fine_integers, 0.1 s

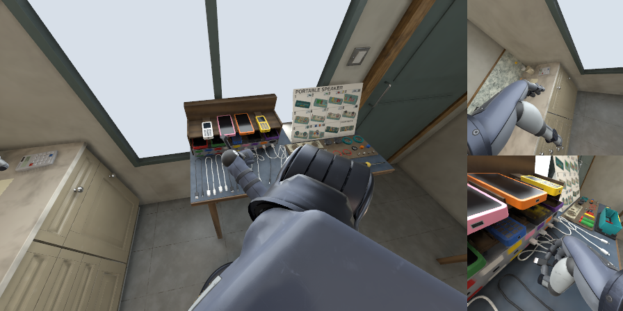R 393 -519 26, 37 -23 -90, -45 -89 3, 4, tips 17 34 106, 18 61 108, 6 45 63, -10 43 56, -22 42 51. L 608 60 454, 0 0 -100, -100 0 0, 96, tips 15 12 123, 21 -106 124, 4 -106 125, -13 -107 122, -28 -104 102. Base. Head -53 50. Camera 97 -61 691, 39 -51 -76, -79 -61 0
39294,-51913,2575,28568,-6747,6421,372,1720,3415,10587,1791,6092,10810,645,4483,6284,-994,4304,5587,-2212,4180,5073,60807,6036,45397,22219,-22210,0,9600,1505,1197,12309,2111,-10564,12424,399,-10618,12530,-1255,-10691,12154,-2815,-10436,10223,0,0,0,-9172,8679

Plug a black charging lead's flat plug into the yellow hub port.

40407,-51979,2034,27483,-9378,6059,0,1881,4447,10085,1994,5034,10199,645,4434,6324,-1012,4257,5555,-2162,4143,5096,60805,5992,45392,22215,-22209,-6,9600,1504,1196,12309,2111,-10564,12424,399,-10617,12530,-1256,-10692,12154,-2816,-10435,10223,18,-2,-3,-9168,8679
